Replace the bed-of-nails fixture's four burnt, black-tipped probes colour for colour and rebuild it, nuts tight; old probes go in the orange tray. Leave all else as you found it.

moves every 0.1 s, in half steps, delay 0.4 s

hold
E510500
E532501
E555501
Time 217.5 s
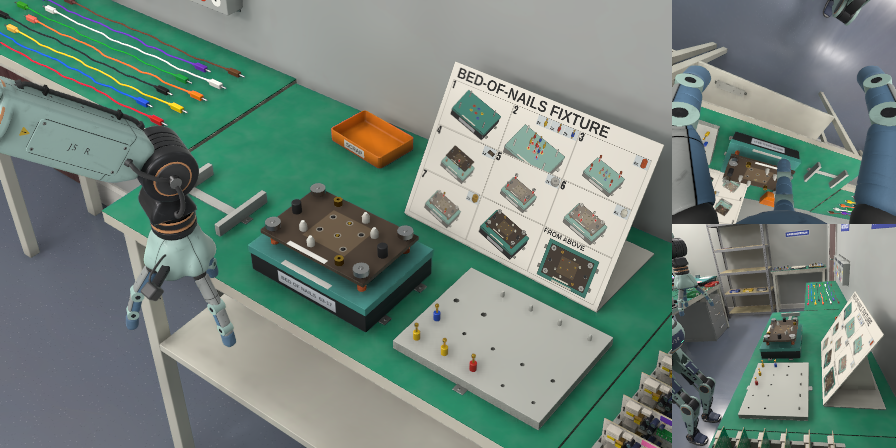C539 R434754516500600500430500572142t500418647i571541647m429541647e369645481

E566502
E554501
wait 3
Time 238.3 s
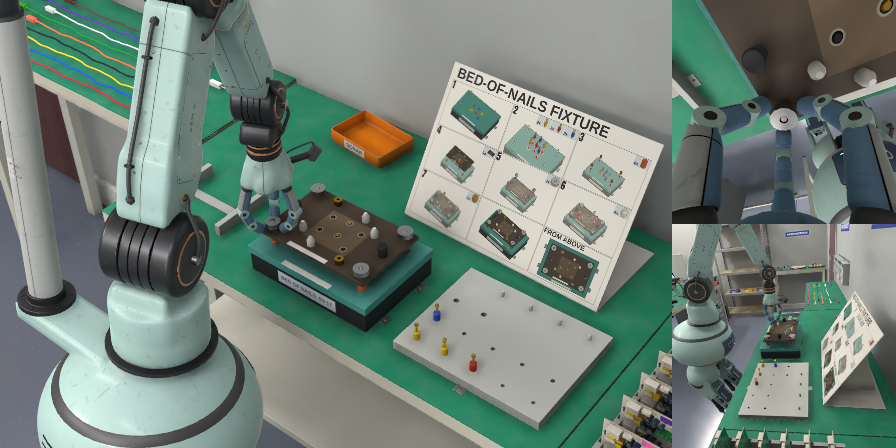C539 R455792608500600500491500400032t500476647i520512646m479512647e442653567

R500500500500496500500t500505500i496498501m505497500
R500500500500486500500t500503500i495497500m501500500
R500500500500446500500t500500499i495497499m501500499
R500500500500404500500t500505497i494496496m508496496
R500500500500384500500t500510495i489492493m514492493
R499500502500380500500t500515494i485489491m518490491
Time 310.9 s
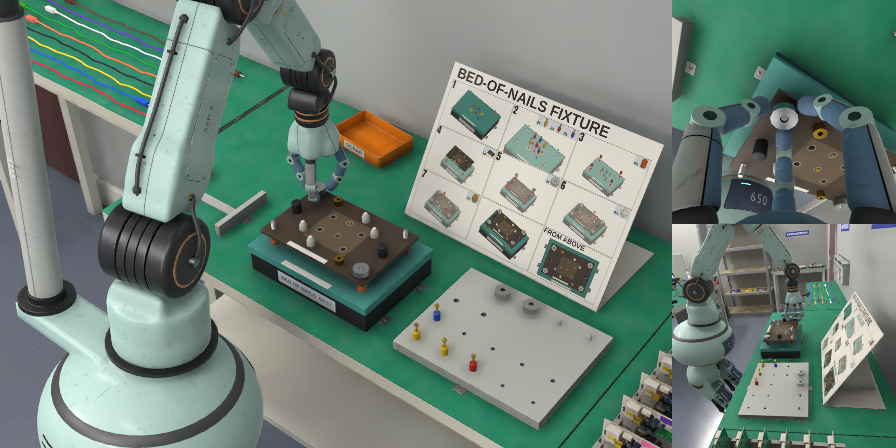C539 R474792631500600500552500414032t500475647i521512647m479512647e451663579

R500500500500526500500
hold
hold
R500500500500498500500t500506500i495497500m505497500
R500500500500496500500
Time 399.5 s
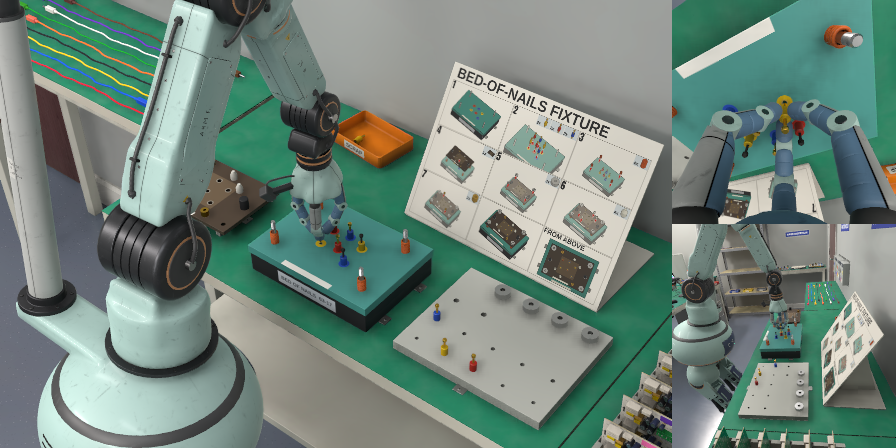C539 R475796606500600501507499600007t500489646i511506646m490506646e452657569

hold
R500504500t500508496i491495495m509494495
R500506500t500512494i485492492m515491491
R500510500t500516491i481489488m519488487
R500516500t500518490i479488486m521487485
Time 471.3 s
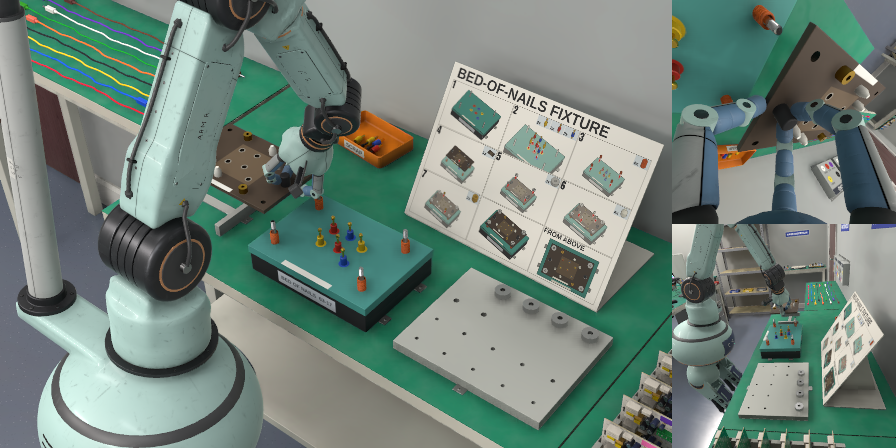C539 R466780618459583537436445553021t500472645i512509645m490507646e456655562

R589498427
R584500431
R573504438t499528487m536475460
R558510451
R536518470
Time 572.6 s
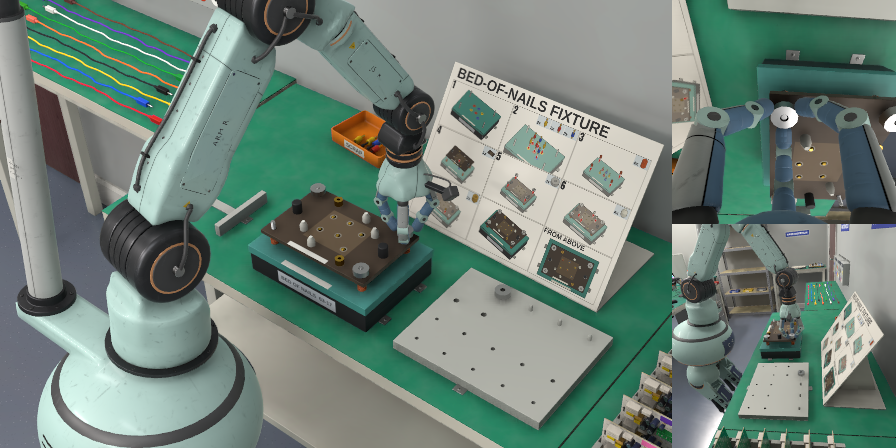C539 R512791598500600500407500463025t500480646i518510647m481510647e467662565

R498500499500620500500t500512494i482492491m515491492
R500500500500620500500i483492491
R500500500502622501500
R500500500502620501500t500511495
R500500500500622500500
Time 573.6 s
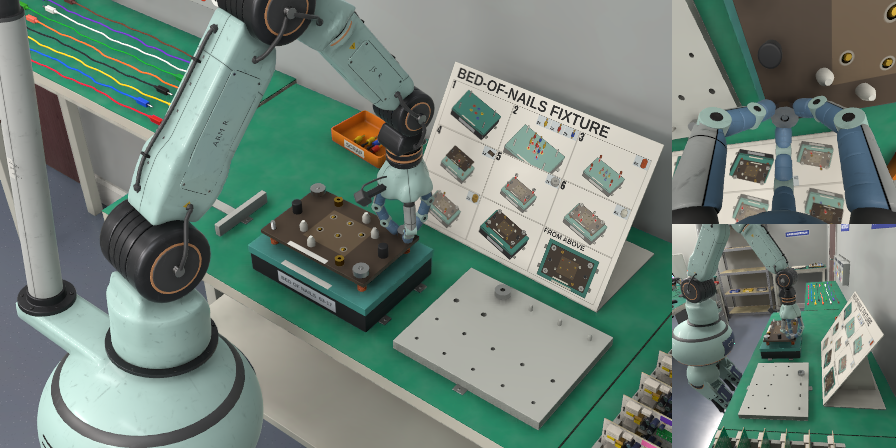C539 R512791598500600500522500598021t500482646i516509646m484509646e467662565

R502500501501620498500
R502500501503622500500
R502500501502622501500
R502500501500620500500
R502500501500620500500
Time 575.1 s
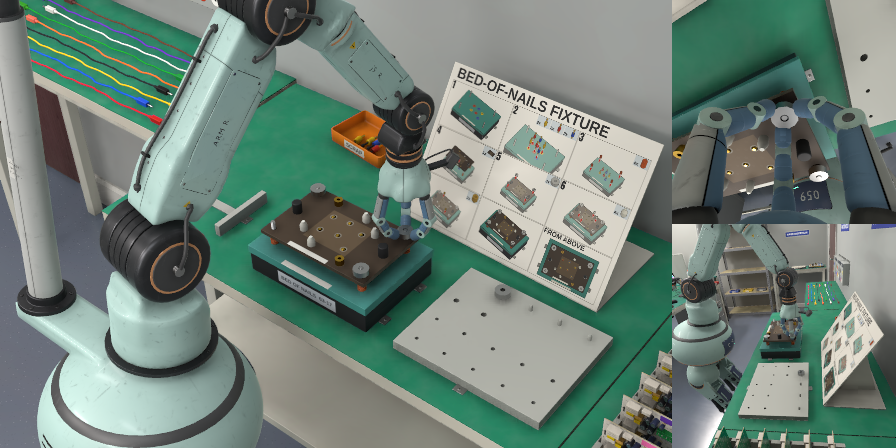C539 R512791599500600500468500405021t500482646i516509646m483508646e467662565

hold
Rt500508496i488493494m511495495
R501498498500494500500t500503499i496498499m504498499
R501498498500482500500t500499500i501501500m499500500
R500500500500444500500t500497500i503502500m498502500
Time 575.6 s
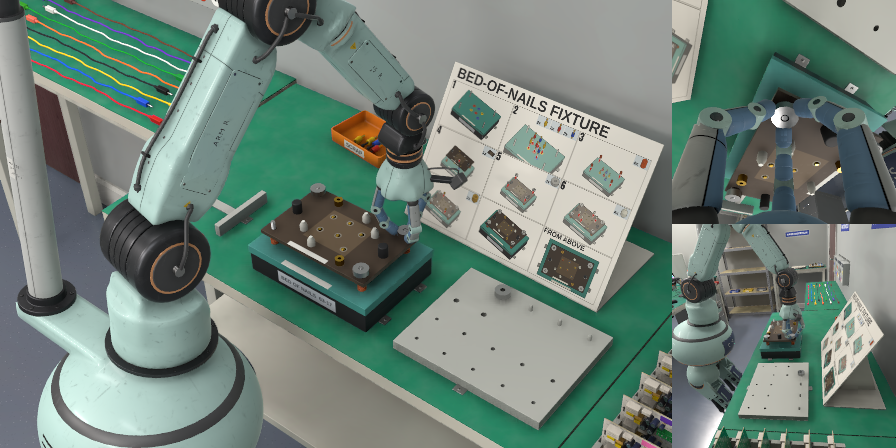C539 R512791599500600500431500427021t500482646i517509646m484509646e467662565

R500500500500404500500t500497500m498502500
R500500500498384499500
R500500500500380500500i501500500m499501500
R500500500500380500500t500498500i501501500
R501500498500380500500m499501500
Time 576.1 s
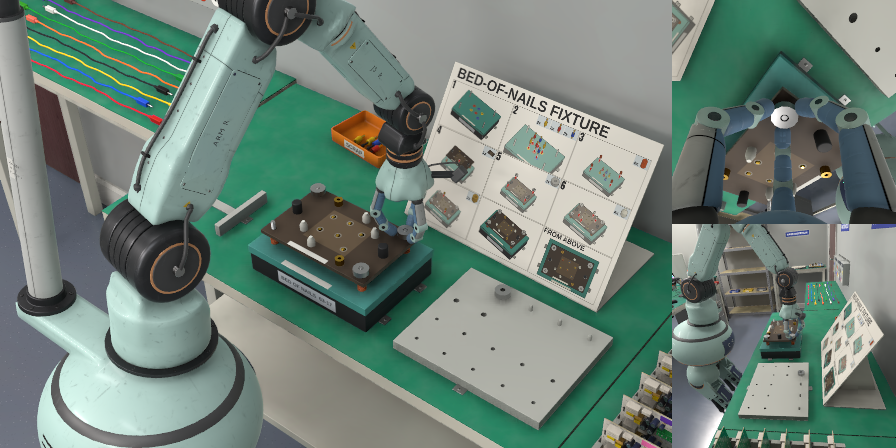C539 R512791598500600500476500403028t500479646i519511646m481510646e467662565

R500500500500378500500i501501500
R500500500500378500500
R500500500500380500500
R500500500500380500500
R500500500500380500500
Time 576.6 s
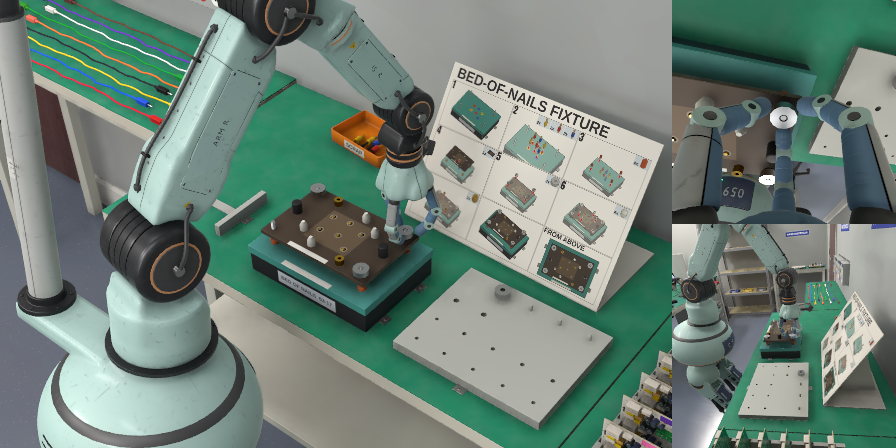C539 R512791599500600500577500436031t500476646i521512647m480512646e467662565

R500500500500380500500
R500500500498380499500
R500500500498378499500
R500500500499380502500
R500500500499382502500
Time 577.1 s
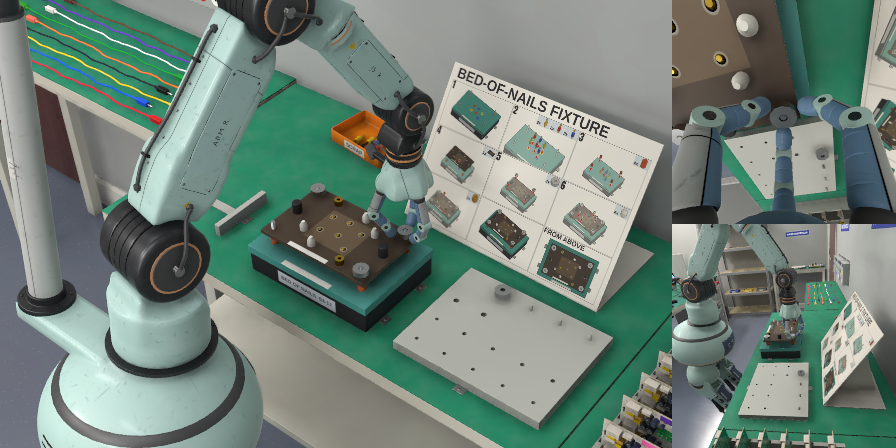C539 R512791598500600500591500542031t500476646i521512647m479512646e467662565

R500500500500380500500
R500500500500380500500
R500500500500380500500
R500500500500380500500
R500500500498380499500
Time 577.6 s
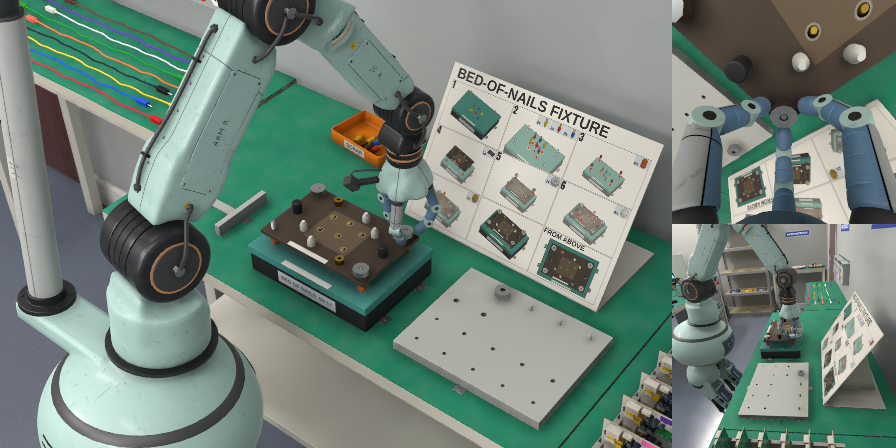C539 R512791598500600500502500600031t500476646i521512647m479512646e467662565

R500500500498378499500
R500500500500380500500
R500500500500378500500
R500500500500380500500
R500500500500388500500
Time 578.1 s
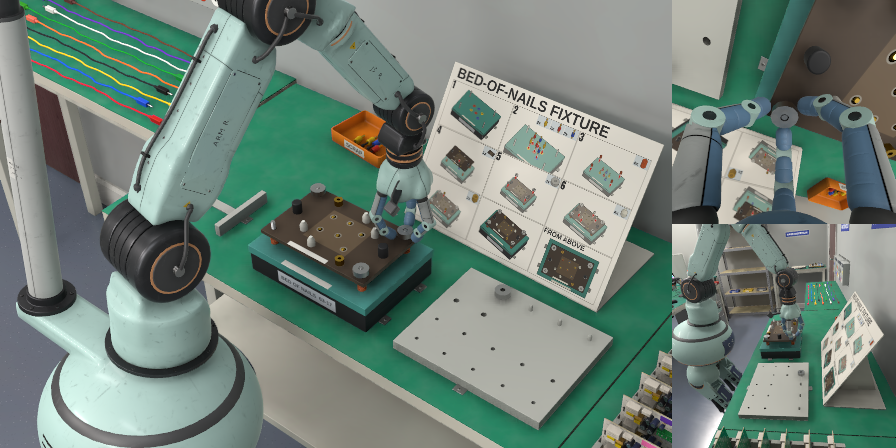C539 R512791598500600500417500555031t500476646i521512647m479512646e467662565

R500500500500430500500
R500500500500474500500
hold
hold
Rt500504500i496497500m504498500
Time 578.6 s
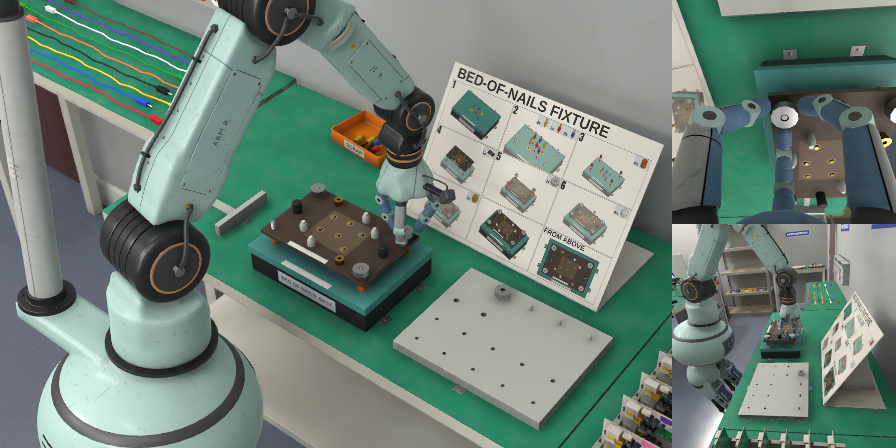C539 R512791598500600500407500462031t500476646i521512647m479512646e467662565

R500500500500502500500
R500500500500506500500i496497500m504498500
R500500500500514500500t500504501i499500500m504498500
R500500500500554500500m500500499
R500502500500596500500t500500499i497499499m502499499
R500502500500618500500t500504497i491495496m508494496
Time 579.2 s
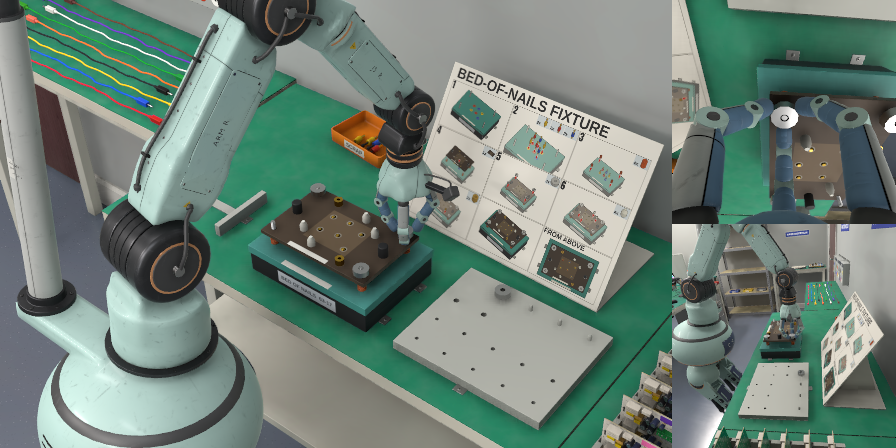C539 R512791598500600500407500464025t500480646i518510647m482510647e467662565

R498500499500622500500t500510495i485491493m514490493
R498500499500620500500t500513494i482491491m516490491
R500500500500620500500t500513494i483492491m515491492
R500498500500622500500i484492492
R500498500500620500500
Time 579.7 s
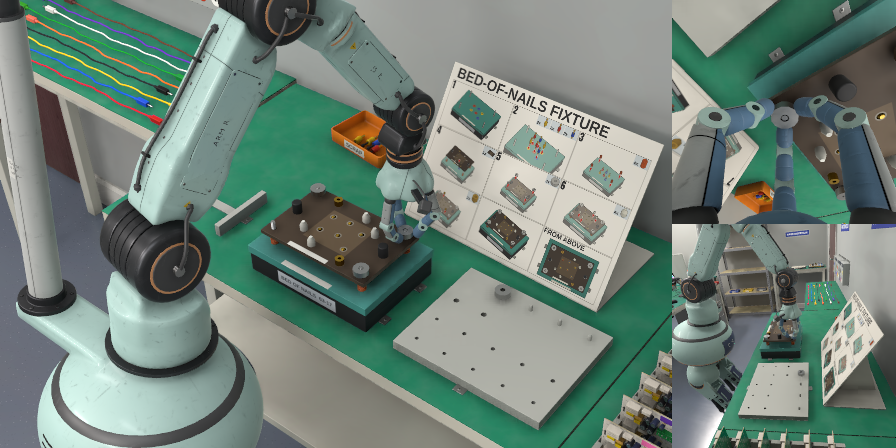C539 R512791598500600500409500542022t500481646i517509646m484509646e467662565

R500500500500622500500
R500500500500620500500
R500498500500620500500
R500498500501620498500
R500500500501620498500
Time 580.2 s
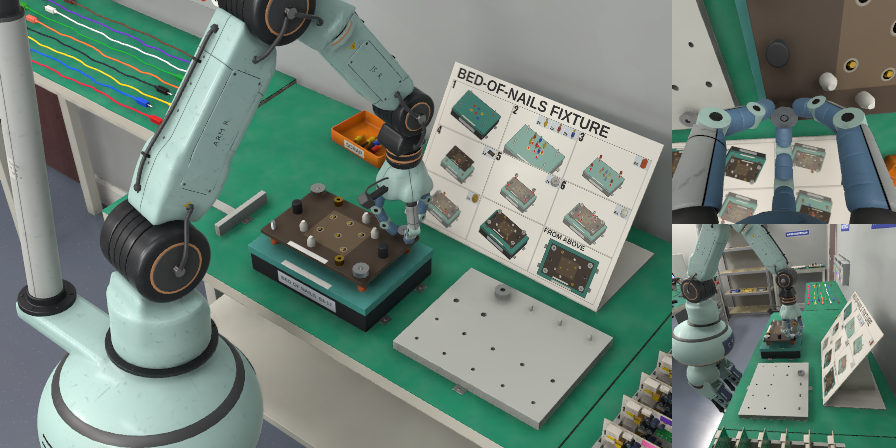C539 R512792598500600500511500599021t500481646i517509646m484509646e467662565

R500500500502620501500
R502498501502622501500
R502498501500622500500
R500500500500622500500
R500500500501620498500
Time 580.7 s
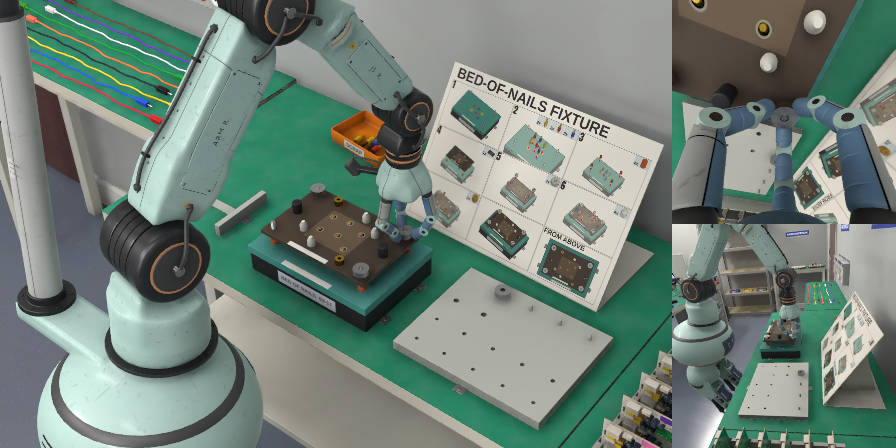C539 R512792598500600500594500534021t500481646i517508646m484509646e467662565

R502498501500622500500
R502498501500622500500
R502500501500620500500
R500500500500620500500
R500498500500620500500t500513494m514490492
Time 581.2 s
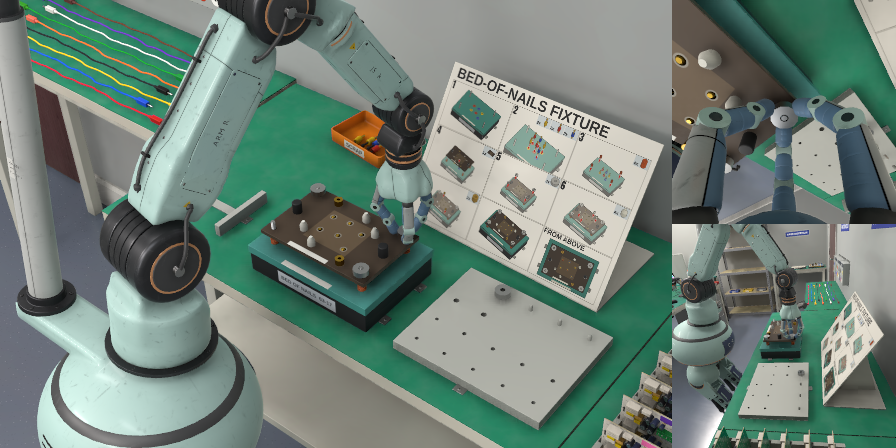C539 R512792598500600500578500438021t500481646i517508646m484509646e467662565

R500500500500620500500
R500500500500622500500
R500498500500614500500
R500498500500572500500
hold
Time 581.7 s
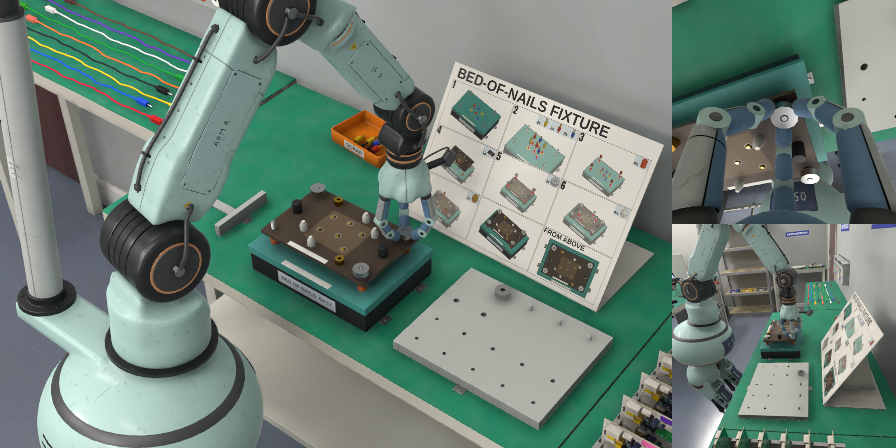C539 R512792598499600500479500402021t500481646i516509646m484509646e467662565

R500500500498504499500
hold
hold
R501498498500494500500t500510496i489493494m511494495
R500498500500482500500t500503498i496497498m504498498
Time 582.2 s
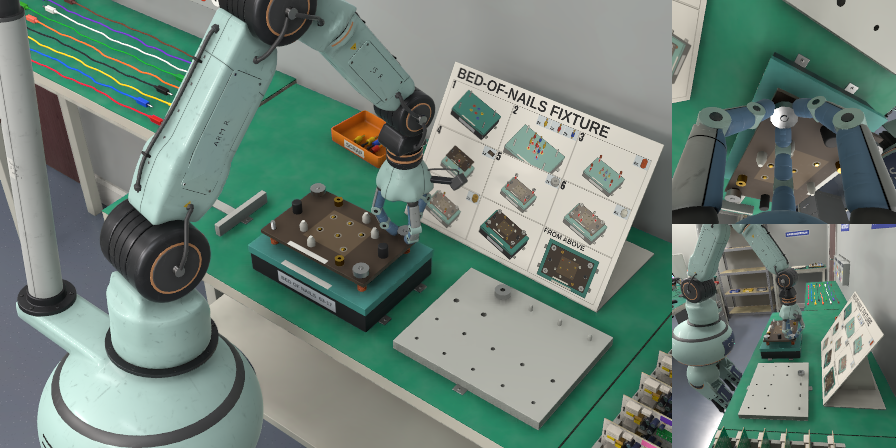C539 R512792598500600500431500428021t500481646i516509646m484508646e467662565

R500500500500444500500t500499500i501500500m499501500
R500500500500406500500t500497500i503501500m498502500
R500500500500386500500t500496500i503501500m497502500
R500500500500382500500
R500500500500382500500t500499500
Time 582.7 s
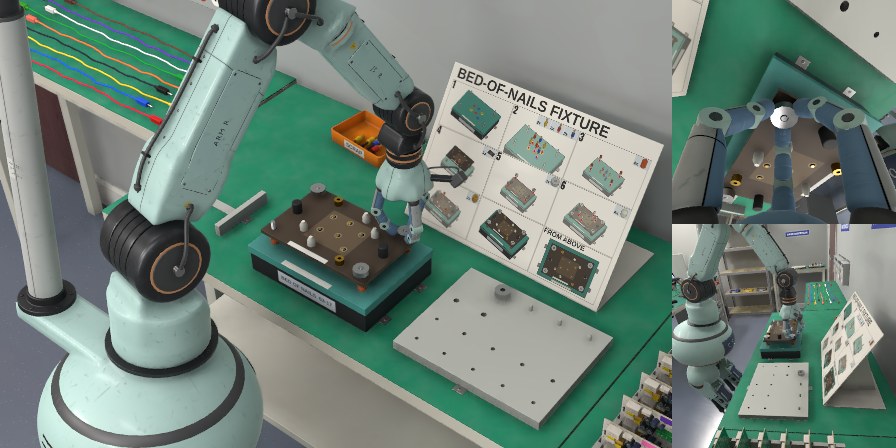C539 R512792598500600500447500415023t500480646i517510647m482508646e467662565

R500500500500382500500i502501500m499501500
R500500500500380500500t500499500m499502500
R501500498499382502500i501501500
R501500498499382502500
R500500500500382500500
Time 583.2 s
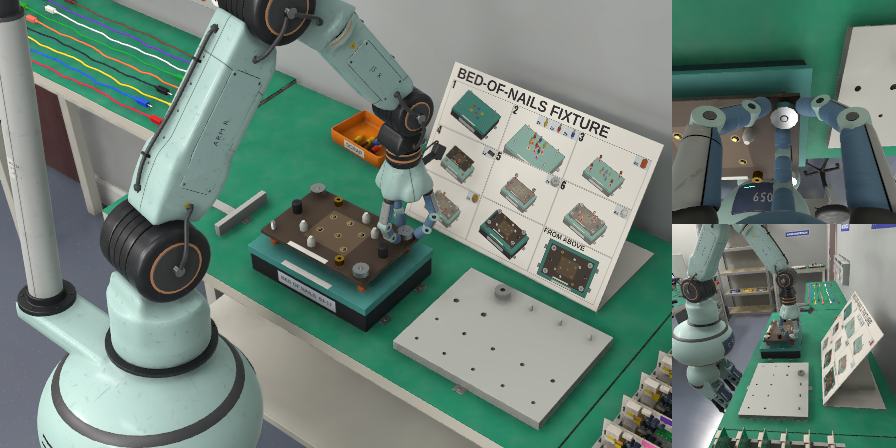C539 R512792599500600500549500413030t500477646i520511647m480510646e467662565

R500500500500380500500
R500500500500382500500
R500500500500382500500
R500500500500382500500
R500500500500382500500
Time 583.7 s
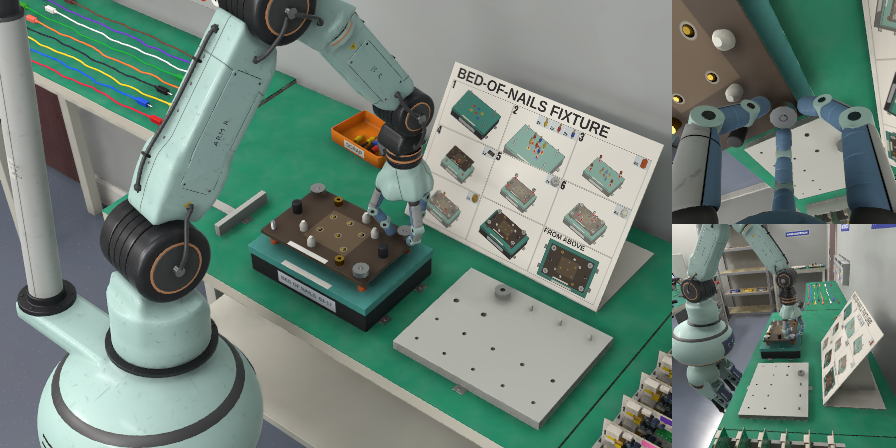C539 R512792598500600500600500505032t500476646i521512647m479512646e467662565

R500500500500384500500
R500500500498382499500
R500500500498382499500
R499500502500380500500
R500500500500382500500
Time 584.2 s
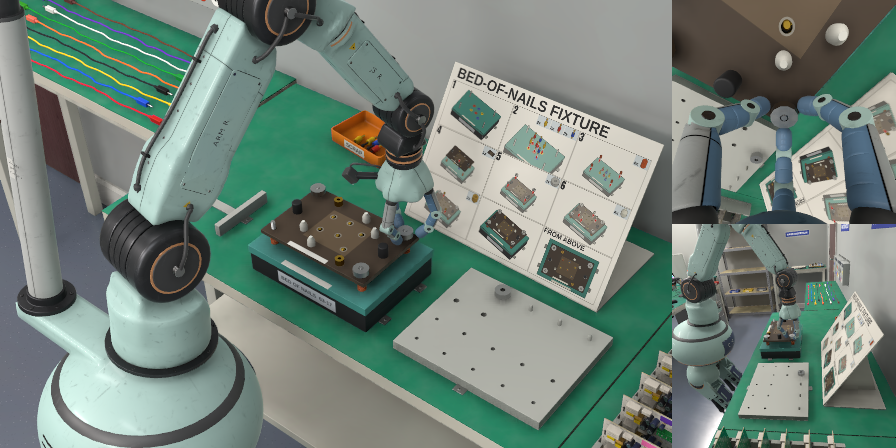C539 R512792598500600501531499595032t500476646i521512647m479512646e467662565

R500500500500382500500
R500500500498390499500
R500500500498432499500
R500500500500474500500
hold
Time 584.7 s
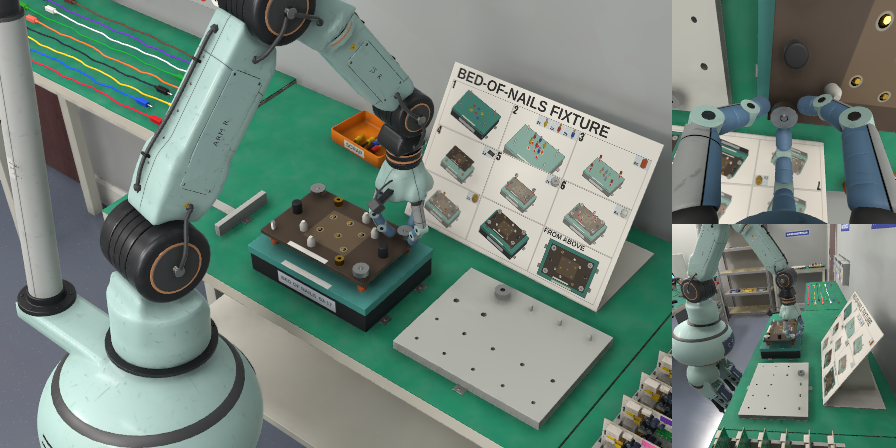C539 R512792598500600501437499577032t500476646i521512647m479512646e467662565

hold
R500500500500502500500t500504501i495497500m504498500
R500500500500506500500
R500500500500516500500t500504500m504498500
R500500500500528500500t500506500i495497500m504498500
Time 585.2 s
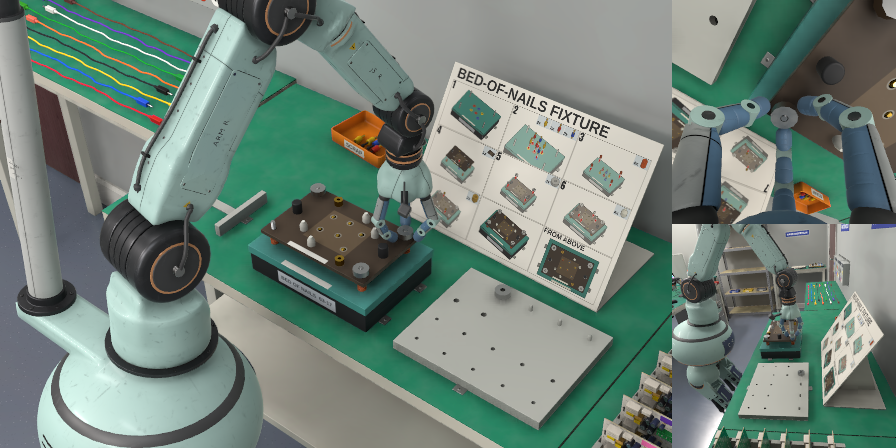C539 R512792598500600501416500555032t500476646i521512647m479512646e467662565

R500500500500554500500t500501500i499500500m504498500
R500500500500578500500t500503499i495498498m503498499
R499500502500588500500t500507496i488495494m509494495
R502500501500590500500t500512494i482492490m515490491
R502500501500592500500i483493491
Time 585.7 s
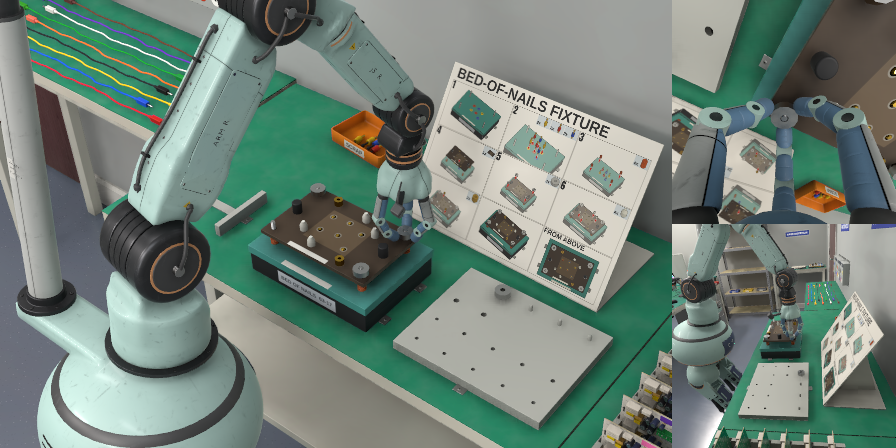C539 R512792598500600500438500578024t500480647i518509648m483511647e467662565

R502500501500592500500t500512494i481493490m515490491
R502498501500592500500
R502498501500590500500
R500498500501590498500i481494491
R501498498501592498500
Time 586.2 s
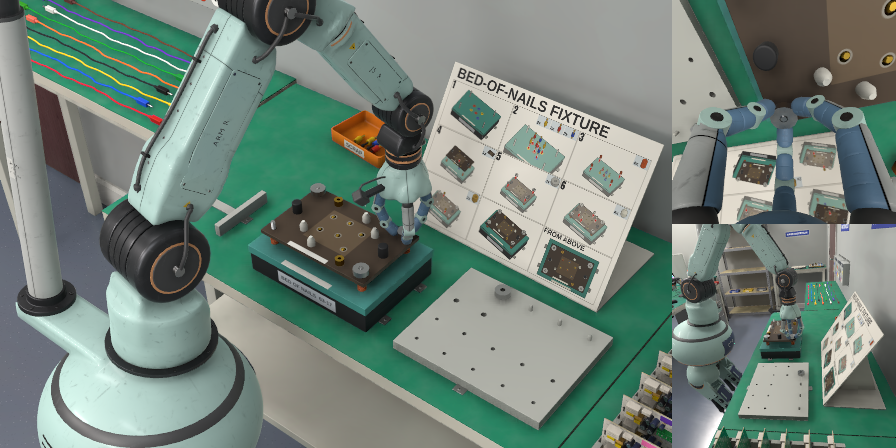C539 R512792598500600500509500600021t500482646i517507646m484510646e467662565

R503498500502592501500
R503498500502592501500
R501498498500592500500i481495491m514489491
R500498500500592500500
R501498498500592500500
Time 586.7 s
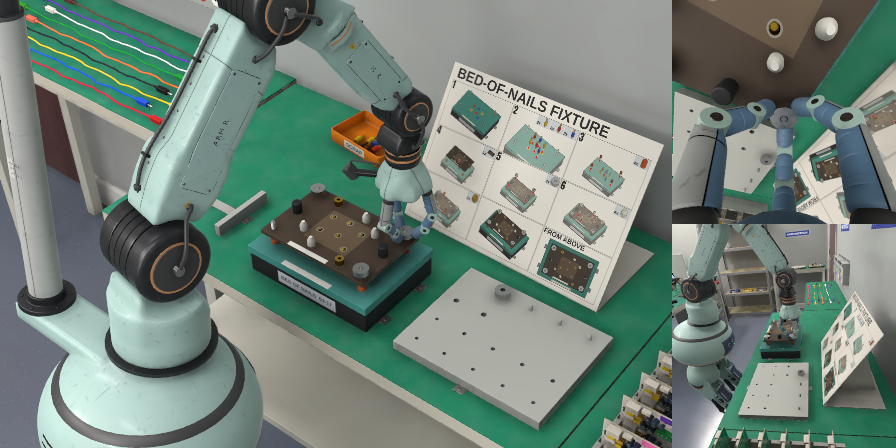C539 R512792599500600500580500560021t500482646i516507646m484510646e467662565

R501498498500590500500
R501498498500590500500
R500498497500590500500
R500498497500590500500
R498498499500592500500
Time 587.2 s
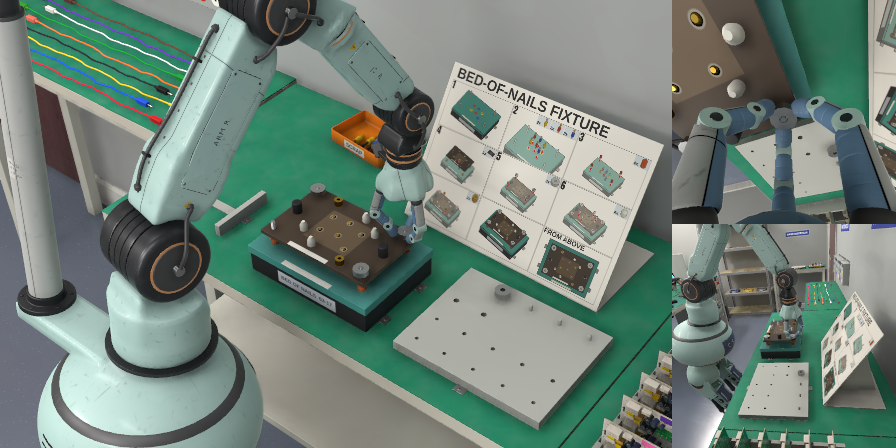C539 R512792599500600500595500470021t500481646i516508646m483509646e467663566

R498498499500592500500
R498498499500590500500
R498498499500592500500
R498498499500594500500i481496491m515489491
R498498499500592500500
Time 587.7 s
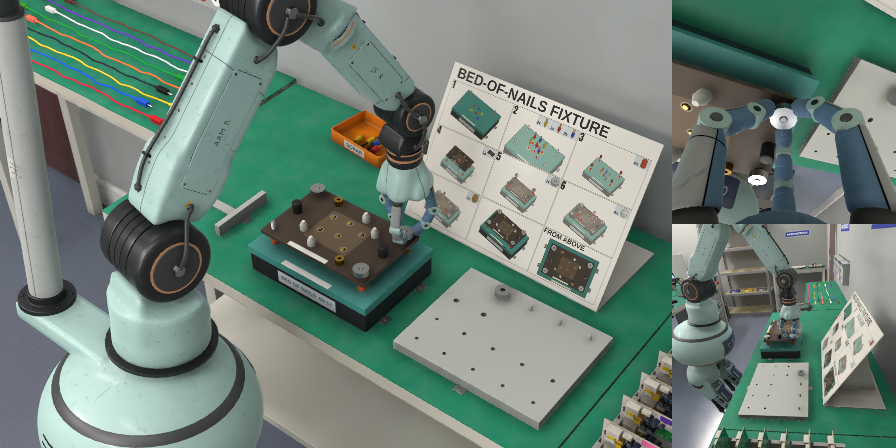C539 R512792599500600500548500412021t500482646i516508646m483510646e467663565

R500500500500480500500t500511495i479500490m513485491
Ri478502490m511483491
hold
hold
Ri482499492m515487491
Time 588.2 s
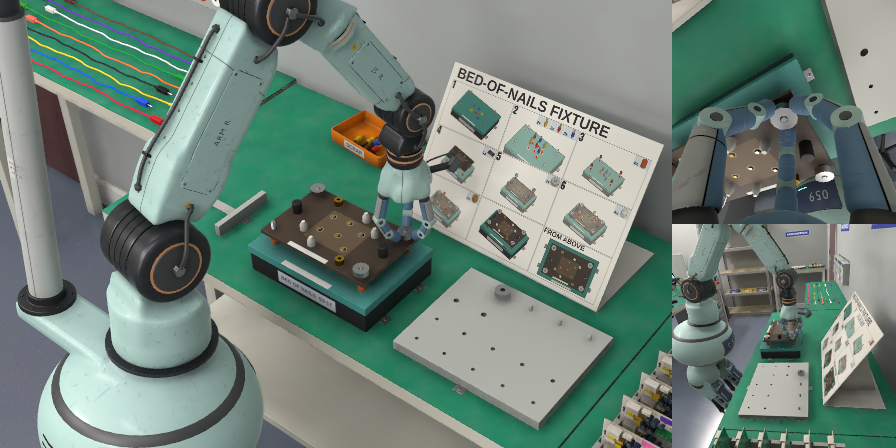C539 R513792599500600500497500400020t500482646i517506646m485512646e467663565

Rt500507497i488497495m511490494
Rt500502499i496500498m503497498
R496500499500500500500t500499500i501501500m499501500
R496500499500498500500t500497500i502502500m497501500
R497496500t500495500i505504500m495502500
R498484499t500494500i505505500m495502500
R501470498500496500500i505505499m497501500
R508458496500480500500i502502500
R520454490500458500500
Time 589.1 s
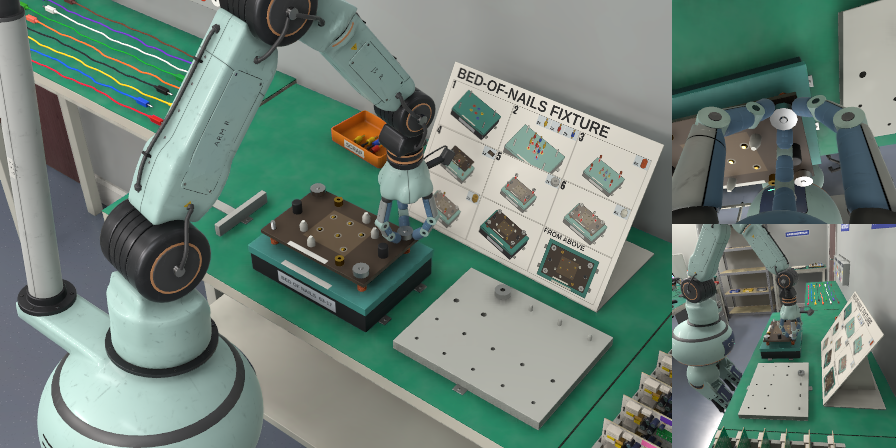C539 R512792599500600500509500400026t500480646i518509647m481511646e467662565

R541468479500436500500
R563486470500418500500
R571508467500402500500
R571522467500390500500
R566530467498388499500
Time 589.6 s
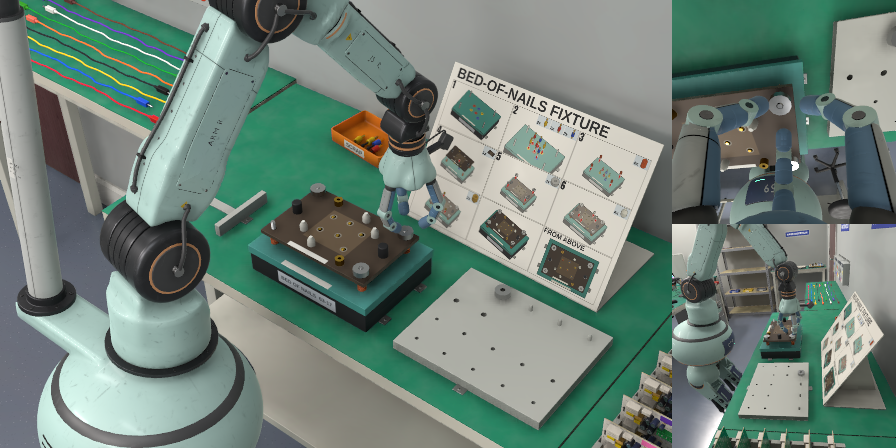C539 R515783597500600500531500405036t500474646i523513646m477513646e465659561

R563534468498386499500
R563538468500384500500
R563542468500388500500
R562548469500392497500
R559554472500400497500
